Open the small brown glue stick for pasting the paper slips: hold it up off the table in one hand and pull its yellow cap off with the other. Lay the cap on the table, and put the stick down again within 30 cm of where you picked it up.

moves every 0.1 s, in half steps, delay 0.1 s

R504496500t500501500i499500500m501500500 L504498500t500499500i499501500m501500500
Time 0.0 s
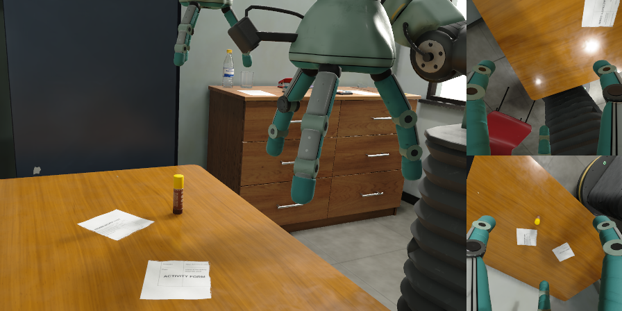C515 R486507450500600500555500416142t500418647i571541647m429541647e545437489 L524526344500600500445500583142t500582647i571459647m429459647e585468307

R502498500500498500500t500509500i492496500m508496500 L502498502504498500500t500491500i492505500m508505500
R502502500500496500500t500512500i490494500m510494500 L500496506512498500500t500488500i490506500m510506500
R500508498500494500500t500511500i491494500m509494500 L496496510524494500500t500489500i490505500m510506500
R500514498500490500500t500508499i491495499m509495499 L492496516534492500500t500492500i491505500m509505500
R498520496500486500500t500506500i491495500m509495500 L488496520544488498500t500494500i490505500m510506500
R496526496500482500500t500505500i491495500m509495500 L486496524548488498500t500495500i490506500m510506500
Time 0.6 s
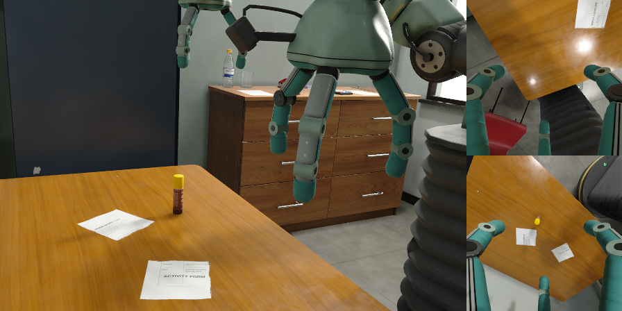C515 R486508450500600500558500418117t500433647i557533647m443533647e544438489 L523526346500599511443491581117t500567647i557467647m442467647e585472305

R494530496500478500500t500506500i490494500m510494500 L486496526552488498500t500495500i491506500m510505500
R492532496500476502500t500507500i490494500m510494500 L488496528552488500500t500493500i490506500m510506500
R492532496500476502500t500508500i490494500m510494500 L488498528552486500500t500492500i490506500m510506500
R494532494500476502500t500508500i490494500m510494500 L488498528552486500500t500492500i490506500m510506500
R492532494500474500500t500508500i490494500m510494500 L488498528552488498500t500492500i490506500m510506500
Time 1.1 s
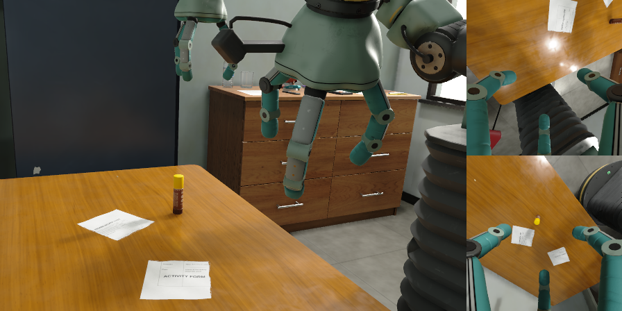C515 R484515449500600500569500427088t500443647i543525647m457525647e541441489 L520525352499591542436467570088t500557647i543476647m457476647e586483300

R492534494500474500500t500508500i490494500m510494500 L486498526552488498500t500491500i489506500m510506500
R492534496500474500500t500508500i489494500m511494500 L486498528552488498500t500491500i489506500m511506500
R492534496500476500500t500511500i490494500m510494500 L486498528552486498500t500489500i490505500m509505500
R492534496500476500500t500512500i495497500m505497500 L488498528554486500500t500488500i495503500m505503500
R492534494500476500500t500512500i496498500m504498500 L488498528554486500500t500488500i497502500m503502500
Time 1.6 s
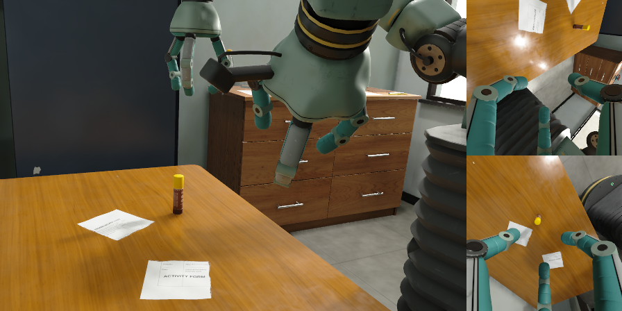C515 R482521448500600500579500439056t500457647i528516647m472516647e537444489 L517525358495572569431448550056t500543647i528484647m472484647e587497297

R492534494500476502500t500506500 L488500528554488500500t500497499i498502499m503501499
R492534494500474502500t500507498i489494496m511494496 L488500528552488498500t500493498i489507496m512507496
R492534496500474502500t500504500i499500500m501500500 L488500530552488498500t500495500i499500500m501500500
R492534496500474500500t500507498i493496497m507496497 L488500530552486498500t500492499i493504498m507504498
R492534496500476500500t500512497i488493495m512493495 L488500530552486498500t500486496i487507494m512507494
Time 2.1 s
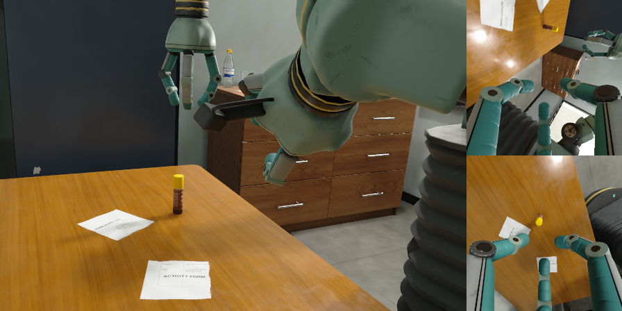C515 R480528447500600500588500453039t500469646i522513646m478513646e534448488 L514524364489545589427436524038t500531646i522488645m478487645e588513297

R494534496500476500500t500501501i504502501m496502501 L488500530552486498500t500500501i504498501m496498501
R494534496500476500500t500497502 L488500530552488498500
R494534496500474500500 L488500532552488500500
R494534496500474500500 L488500532552488500500
R496536496500476502500 L488500532552486500500t500501500
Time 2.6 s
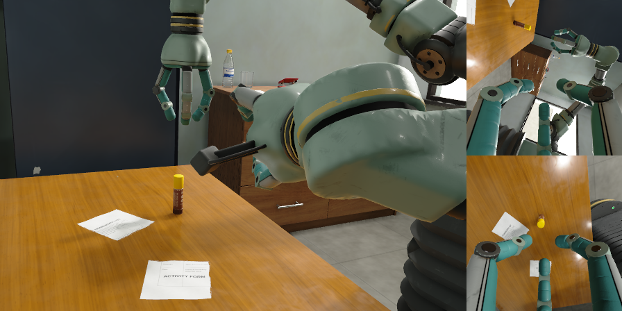C515 R478535447500600500595500468042t500471647i525514646m475514646e531452487 L511524370482514597426433496042t500530647i525486646m475486646e590530302

R496536496500476502500 L488500532554486498500i501499500
R498536496500476502500 L488498532554486498500
R498540498500476500500 L488498532554486498500
R498548498500480500500 L488498534552486498500
R500552500500484500500 L488500534552486498500
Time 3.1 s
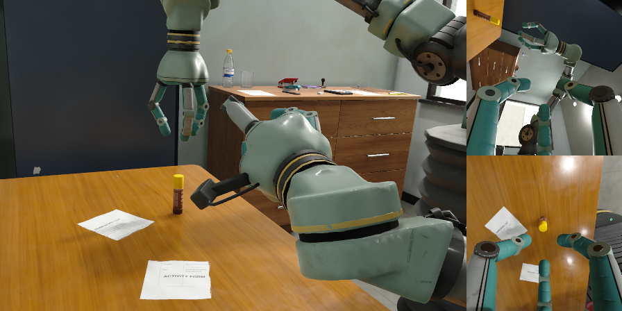C515 R477543446500600500599500483043t500470647i526515646m474515646e528455486 L507523376474481595427440467044t500530647i526485646m475485646e593546313

R500550500 L488500534552488498500
R502542500 L490500530548488498500
R504532500 L492500524540490500500
R504520498 L496498516528492500500
hold
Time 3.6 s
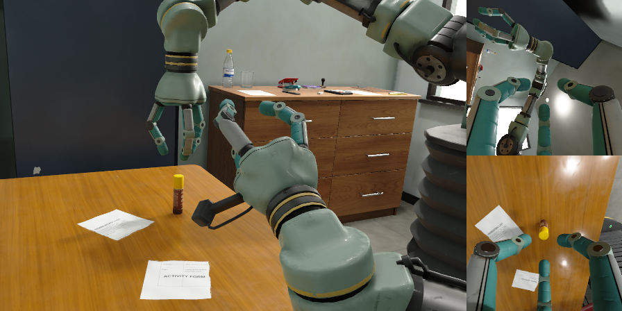C515 R476552446500600500599500489043t500470647i526515646m474515646e525459485 L505523381467454582430454446044t500530647i526485646m475485646e595557327

hold
hold
L502498500
hold
hold
hold
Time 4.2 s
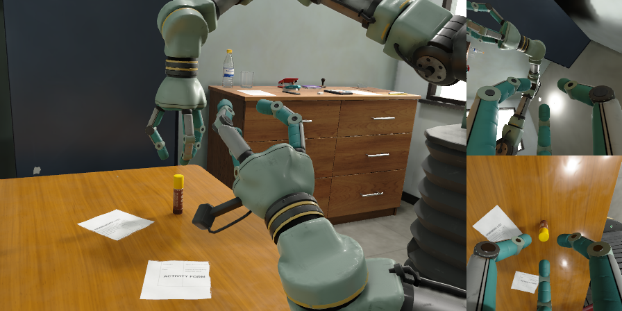C515 R477553446500600500599500488043t500470647i526515646m474515646e525460485 L504523382465450579430457443044t500530647i526485646m475485646e595558329

hold
L504496500
R506494500 L506492502
L508492502
R506494500
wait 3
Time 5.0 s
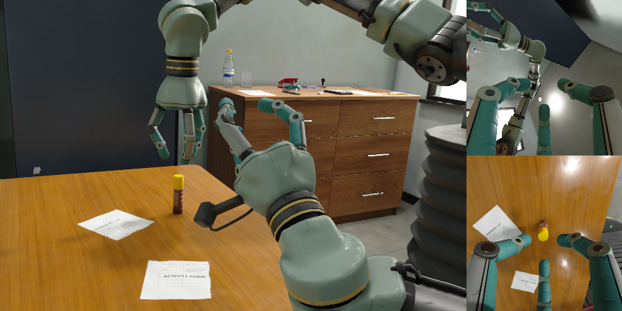C515 R477553446500600500599500488043t500470647i526515646m474515646e525459486 L505522382465450579430457443044t500530647i526485646m475485646e595559329

R502514498t500502499i498499499m502499499
R500532498t500506498i494496498m506496498
R500554498498500500500t500501500i499499500m501499500
R500564498t500503499i496498499m504498499e476544492
R500560500t500501501i500500501m500500501e478544494
R502550500t500501500i499500500
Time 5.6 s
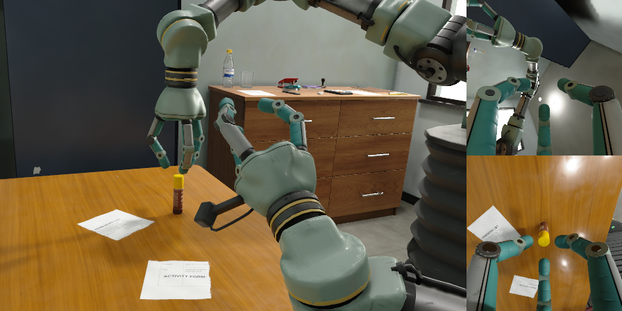C515 R477560446500600500599500488035t500474646i522513645m478513645e522465485 L505522382465450579430457443044t500530647i526485646m475485646e595559329

R502530500t500503499i496497499m504497499
Rt500499500i500500501m500500501
Rt500503500i497498499m504498499
Rt500500501i500500501m501500501
R504498500t500503501i497498501m503498501
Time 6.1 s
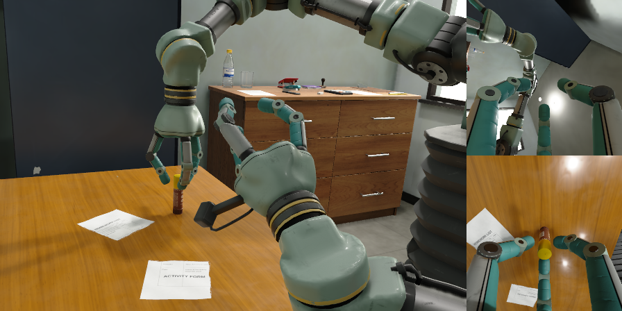C515 R476566446500600499599500488030t500476646i520511646m480511646e521467484 L505522382465450579430457443044t500530647i526485646m475485646e595559329

Rt500503501m503498501
Rt500504500i496498500m504498500
Rt500505500i495497500m505497500
Rt500505500i495497500m505497500
Rt500505500i496498500m504497500
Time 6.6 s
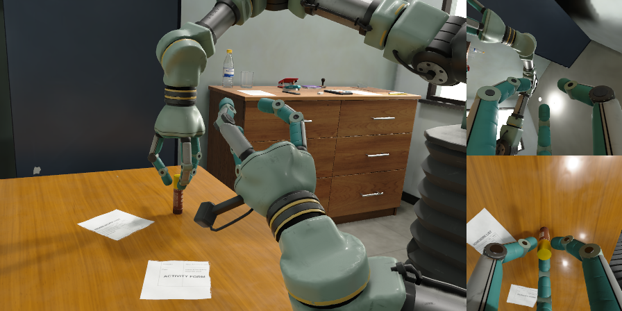C515 R476566446500600499599500488020t500481647i516509647m485509647e521467484 L505522382465450579430457443044t500530647i526485646m475485646e595559329

Rt500503500i499500500
Rt500503498i495497497m505497497
Rt500506497i491495495m509495495
Rt500508496i488493493m512493493
Rt500508496m511494494
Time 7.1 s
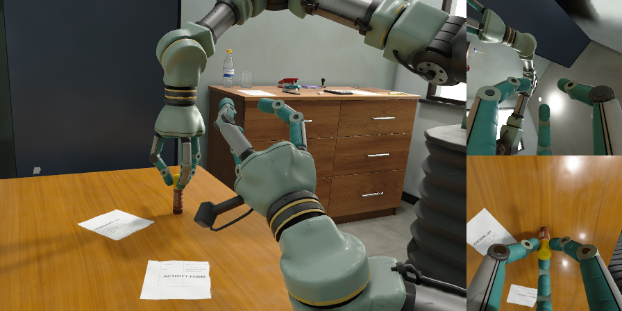C515 R476566446500600499599500488016t500483646i514508646m487507647e521467484 L505522382465450579430457443044t500530647i526485646m475485646e595559329

Rm511495494
hold
hold
R502474500
R504450498498500500500
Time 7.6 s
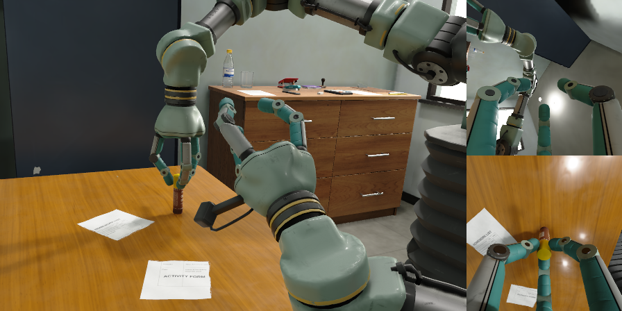C515 R476566446500600499599500488015t500484646i514508646m487507646e521467484 L505522382465450579430457443044t500530647i526485646m475485646e595559329

R506416492490500496500
R510390486480500490500
R512378478468500486500
R516376472460500482500
R520382464454500480500
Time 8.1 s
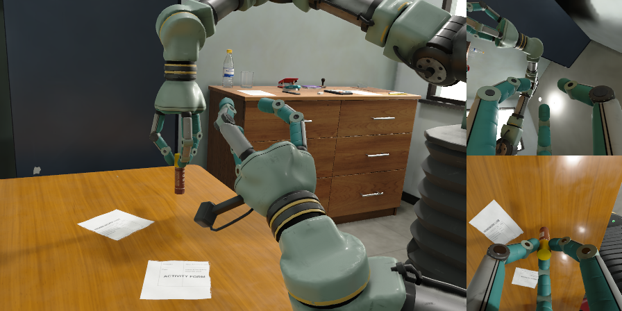C515 R478548443506599487599493489015t500484646i514508646m487507646e527462490 L505522382465450579430457443044t500530647i526485646m475485646e595559329

R522386458452500480500
R524390452450500478500
R526394446450500480500
R530398442450500478500e502518516
R532402436452500480500e498524514
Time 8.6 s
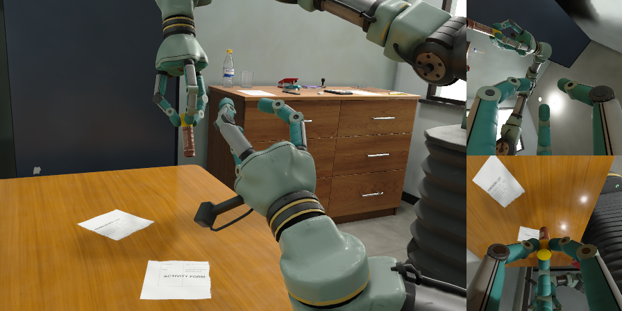C515 R481530434517590460597478492015t500484646i514508646m487507646e530464496 L505522382465450579430457443044t500530647i526485646m475485646e595559329

R534408432452500478500e498522510
R536416426452500480500
R540426418450500478500
R544436410450500480500
R548454400452500480500
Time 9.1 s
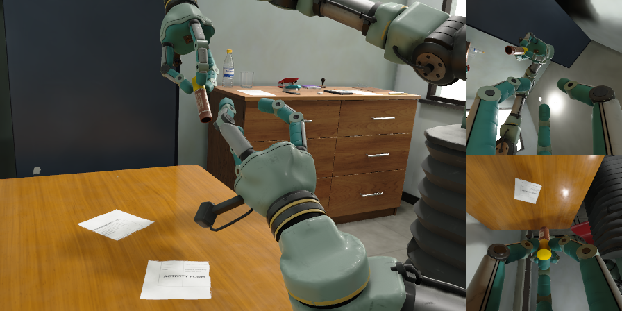C515 R488514420528571435593464502015t500484646i514508646m487507646e530468498 L505522382465450579430457443044t500530647i526485646m475485646e595559329

R553476390458500482500
R553504388468500486500
R551528390 Lt500495500i497502500m503502500
R544536408 Lt500494500i496502500m504502500
R534534430 Li496502500m504502500
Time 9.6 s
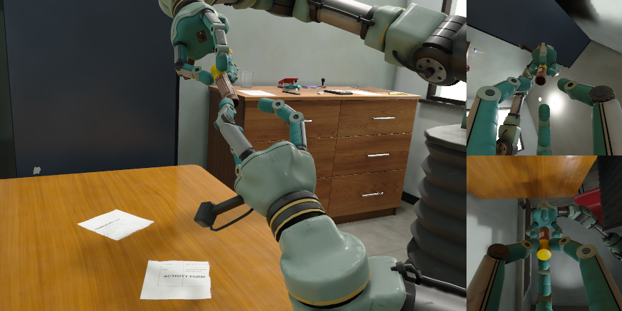C515 R497511400534551421589457511015t500484646i514508646m487507646e526471495 L505522382465450579430457443041t500528647i525486646m476486647e595559329

R524522458 Lt500497499i497501499m503502499
Lt500494498i493504498m507504498
Lt500500499i499501500m501500500
Lt500501501m499499501
Lt500503501
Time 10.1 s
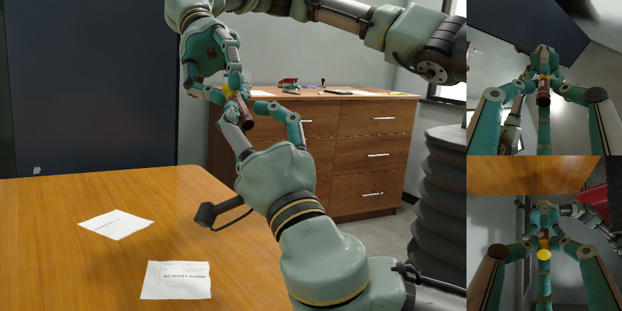C515 R500515393534550421589457511015t500484646i514508646m487507646e525471493 L505522382465450579430457443028t500522646i519489646m481489646e595559329

Ri490493495m511496495
Lm499500500
hold
Rt500514493i481489489m518491489 Lt500495500i497502500m504503500
Rt500522487i471484479m527485480
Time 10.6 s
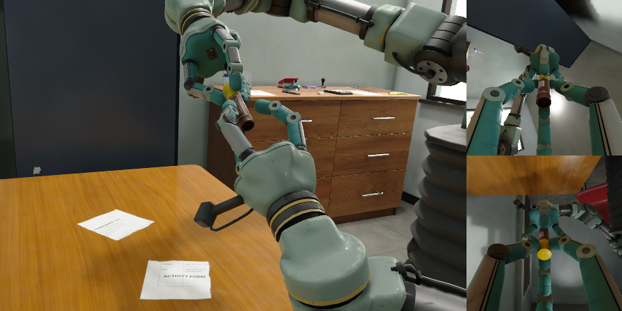C515 R500515393534550421589456511015t500484646i514507646m488508646e525471493 L505522382465450579430457443031t500524647i521488646m479488647e595559329

Rt500524485i469483475m530483476 Lt500495500i496502500
Lt500495500i496502500m505502500
Ri468483475 Lt500495500i496502500m505502500
Lt500495500i496502500m505503500
Lt500499500i496502500m505503500
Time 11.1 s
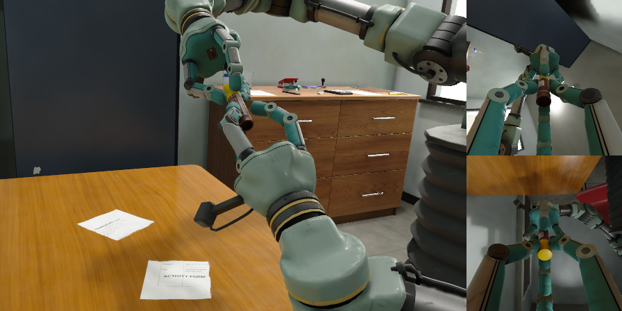C515 R500515393534550421589456511013t500485645i514507646m489507646e525471493 L505522382465450579430457443018t500516647i516491646m486491647e595559329

Lt500501500i501500500m505503500
Lt500490495i489507494m512507493
Lt500480489i478513485m522512484
Lt500479489i476513484m521512484
Lt500481490i477513485
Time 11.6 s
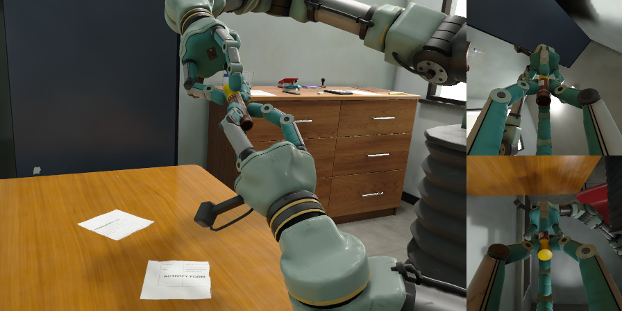C515 R500515393534550421589457511013t500485645i514507646m489507646e525471493 L505522382465450579430457443013t500514646i514492646m489493646e595559329

R500494504
R496488512
R492482520
R490478528 Lt500480488i475515482m523514482
R488476532 Lt500477486i472517479m526515479
R490478532 Lt500482490i477514485m520512485
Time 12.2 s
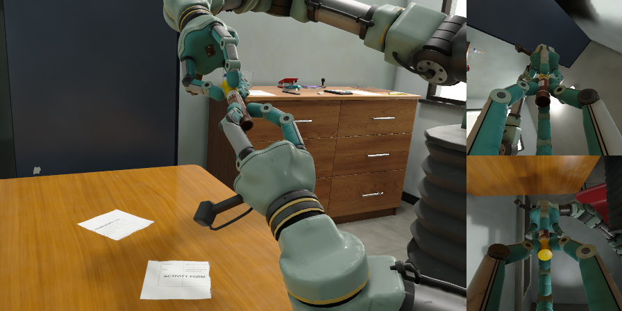C515 R498513396534550421589456511013t500485645i514507646m489507646e526471494 L505522382465450579430457443013t500514646i514492646m489493646e595559329

R490478532 Lm520512486
R490478530e504508510
R492480526t501522487i468483475m529483477
hold
hold
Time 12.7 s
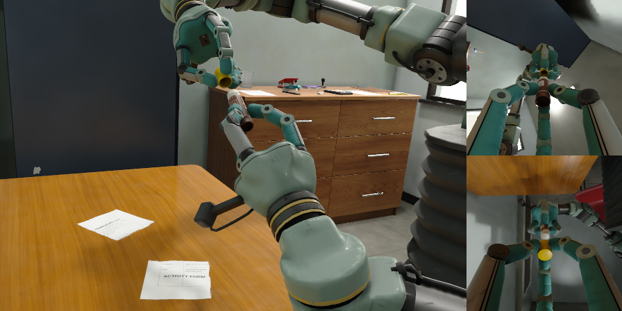C515 R496510402534550421589456511013t500485645i514507646m489507646e527472497 L505522382465450579430457443013t500514646i515492646m489493646e595559329

hold
hold
hold
R496490520t501518490i473486481m524487482 Lt500486493i482512489m516510489
R486484542504500502500t501514493i477489485m521489487 Lt500488495i485510492m513508492
R474492576512500506500t501512494i480490487m518491489 Lt501490496i487509493m511507494
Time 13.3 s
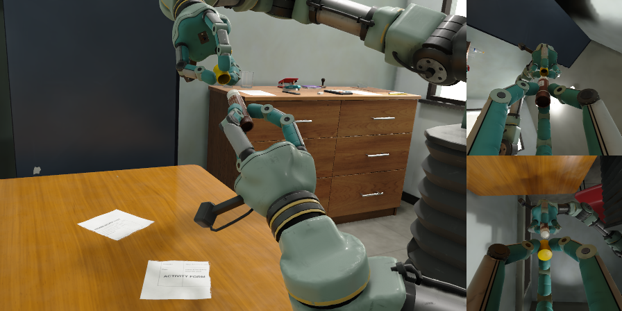C515 R495509403534550421589457511013t500485645i514508646m488507646e528472498 L505522382465450579430457443013t500514646i515492646m489493646e595559329

R466506602522500510500t501510496i482491490m516492491 Lt501491496i488508494m509506495
R463532618534500514500t501509496i483492491m514493492 Lt501492496i489507494m508505495
R465552622542500518500t501509496i484493492m513494493 Li490506495m507504496
R467572616548500520500t501509496i485494492m512494493 Lt501493497i491506495
R471586610550500520500t501508497i486494493m511495494 Lt501493497m507504496
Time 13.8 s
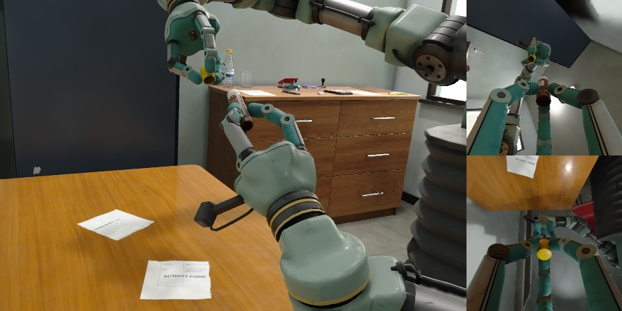C515 R489514422530565430592462504014t500484646i514508646m488507646e531471502 L505522382465450579430457443014t500515646i515491646m488493646e595559329

R474596604552500520500t501507497 Lt501493497m506504496
R478604598552500522500t501507497i487494493e502502504 Lt501493497m506504497
R480608592552498522500t501507496m511495494e500506502 Lt501493497
R482612588552498522500t501507497
R482616582552500522500
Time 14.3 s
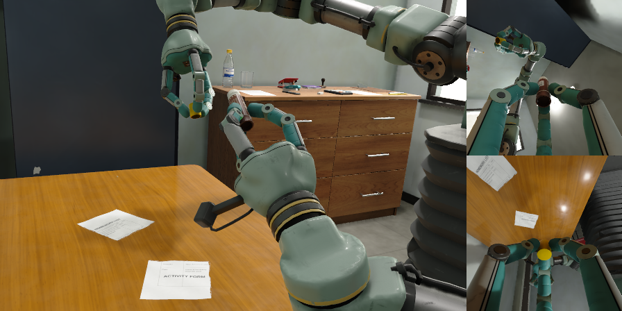C515 R483533442520587455597475494015t500484646i513508646m487507646e532472503 L505522382465450579430457443015t500515647i515491646m488493646e595559329

R484620578552500522500
R486626570552500524500
R490630564550500522500t501507497i488494494m510496495
R490634554544500520500
R494632544536500516500
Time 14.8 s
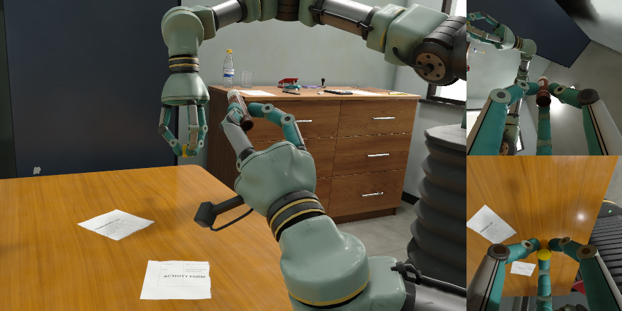C515 R479560458505599489599493488015t500484646i513508646m487507646e530472500 L505522382465450579430457443015t500515647i515491646m488493646e595559329

R496620530524500512500e462538466 Lt501492496i490507495m507504496
R500598518
R502570508506500504500t501507497i488493493 Lt501492496m508504496
R504546504t501507497 Lt501492496i490508494
Rt501507497 Lt501492496i489508494m508505496
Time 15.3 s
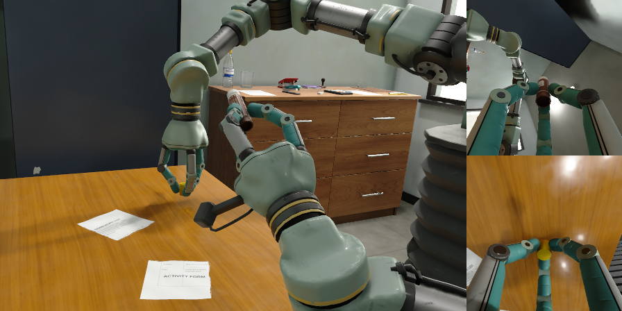C515 R478578462501600499599499488015t500484646i513508646m487507646e524478496 L505522382465450579430457443014t500515646i515491646m488493646e595559329

Rt501507497i489494494 Lt501492496
hold
Lt501491496
Lt501491496
Lt501491496
R504500500t501505498i491495496m508497497 Lt501491496
Rt500502499i497498499m503499499
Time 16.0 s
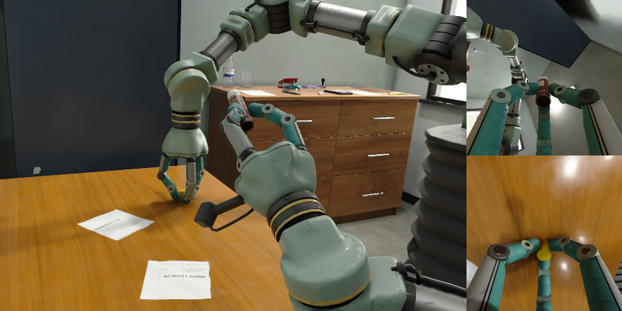C515 R478580462500600500599500488015t500484646i513508646m487507646e524479495 L505522382465450579430457443014t500515646i515491646m488493646e595559329

R504502500t500499500i501500500m499500500
Rt500498500i502501500m498501500
R504496500t500497500i503502500m497502500
R504482500t500495500i504502500m496502500
R504462500t500487500i511507500m488507500
R504426496496500500500t500489500
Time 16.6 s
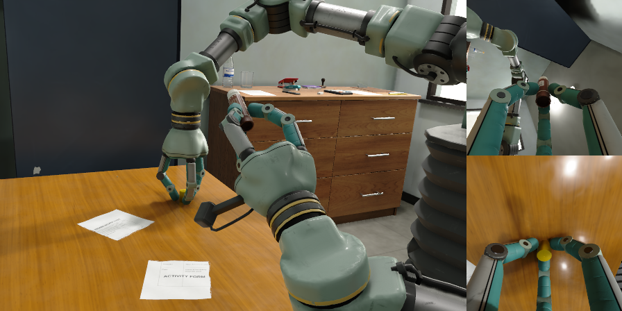C515 R478580462500600500599500488023t500479646i517510646m484509646e524478496 L505522382465450579430457443014t500515646i515491646m488493646e595559329

R506394492492500498500t500493500i506504500m493505500
R508370480482500492500t500499501 L504496498
R512360468472498488500
R514358456464498482500e526482524
R518362444458498480500e522488520
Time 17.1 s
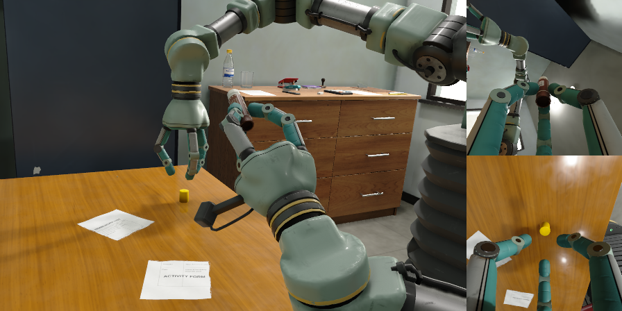C515 R479558458505599488599494488042t500471647i525515646m475515646e530472501 L505522382465450579430457443014t500515646i515491646m488493646e595559329

R520366434454500480500
R524370426452500480500
R526376418452500480500
R530382410452500480500
R532390404452500478500
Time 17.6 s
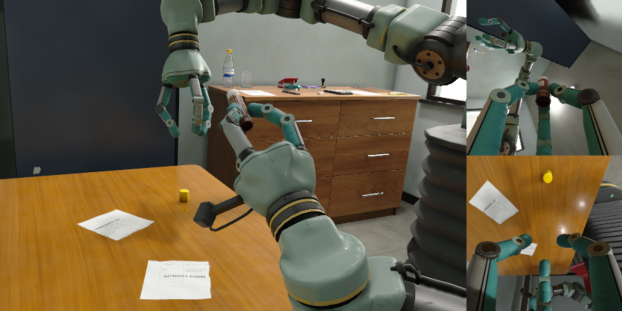C515 R482536445516591463598480492042t500471647i525515646m475515646e533470503 L505522382465450579430457443014t500515646i515491646m488493646e595559329

R534396398452500478500
R536406392452500478500
R541416384452498480500
R543428378452500480500
R547444372452500480500
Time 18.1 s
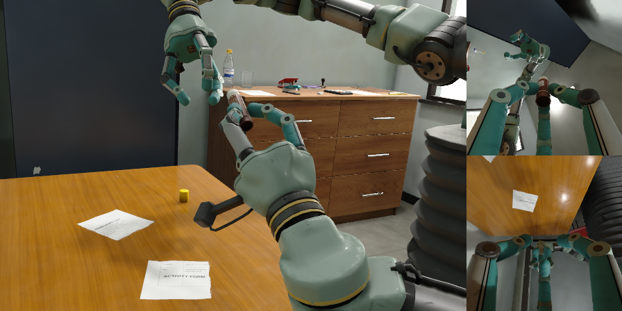C515 R489518425528573438594465501042t500471647i525515646m475515646e531469500 L505522382465450579430457443014t500515646i515491646m488493646e595559329

R551466368456500482500
R553488366462500484500t500502500i498499501m501499501
R555514372472500488500t500505498i497498499m503498499e464518460
R553532382t500504499i498499500m502498500e464516456
R544540404i498499499m502498499
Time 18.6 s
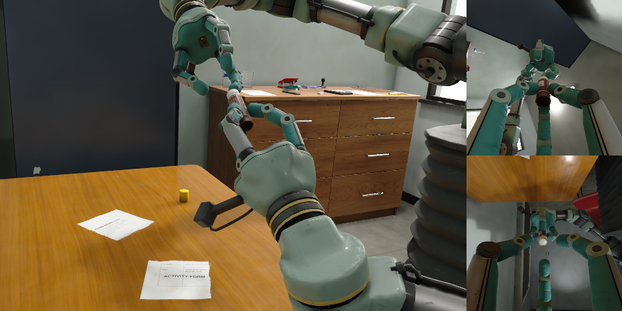C515 R497513400535552422590457511037t500474646i523513646m477514646e526472495 L505522382465450579430457443014t500515646i515491646m488493646e595559329

R534536430t500504499i495497498m505497498
R522522458t500499500i500500501m500500501
Rt500502499i497498499m504498499
Rt500499501i501500501m499501501
Rt500502500i498499499m502499499
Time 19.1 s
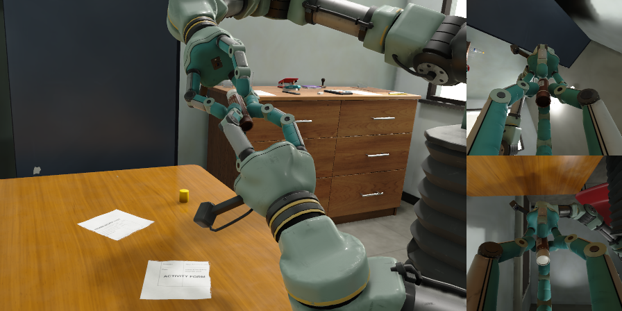C515 R502519389535550421589456512031t500476645i520512645m480512646e523472491 L505522382465450579430457443014t500515646i515491646m488493646e595559329

Rt500500501i500500501m501500501
Rt500503501i498499501m502499501
Rt500503501i498499501m502499501
Rt500504500i497498500m503498500
Rt500505500i496498500m504497500 Lt501491496i489509493m507504496
Rt500505500i496498500m504498500
